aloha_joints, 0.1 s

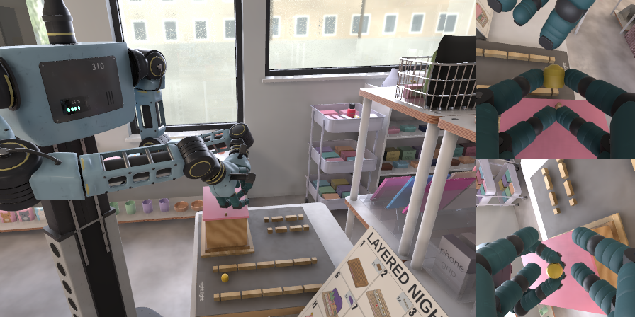R joints 65 12 -81 77 -90 48 -50, 486 148 242, 1 71 -70, 23 -69 -69, 27, tips 19 -22 131, 19 21 131, -19 22 131, -19 -22 131. L joints -3 -6 24 111 57 -98 31, 437 174 203, 37 -78 -50, -79 -55 27, 13, tips 19 13 131, 19 -16 131, -19 -6 128, -19 7 128. Torso joints 928. Base. Camera 884 -422 637, -53 75 -39, 82 57 -2
[-0.058, -0.103, 0.417, 1.932, 0.988, -1.702, 0.544, 0.12, 0.019, 0.013, 0.131, 0.019, -0.016, 0.131, -0.019, -0.006, 0.128, -0.019, 0.007, 0.128, 1.131, 0.215, -1.414, 1.338, -1.572, 0.835, -0.870, 0.24, 0.019, -0.022, 0.131, 0.019, 0.021, 0.131, -0.019, 0.022, 0.131, -0.019, -0.022, 0.131, 0.928, 0.000, 0.000, 0.000]

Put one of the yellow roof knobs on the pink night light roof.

[-0.055, -0.106, 0.421, 1.923, 0.993, -1.705, 0.563, 0.00, 0.019, 0.005, 0.128, 0.019, -0.002, 0.126, -0.019, -0.002, 0.126, -0.019, 0.003, 0.126, 1.124, 0.217, -1.416, 1.343, -1.578, 0.824, -0.867, 0.24, 0.019, -0.022, 0.131, 0.019, 0.021, 0.131, -0.019, 0.022, 0.131, -0.019, -0.022, 0.131, 0.928, 0.000, 0.000, 0.000]
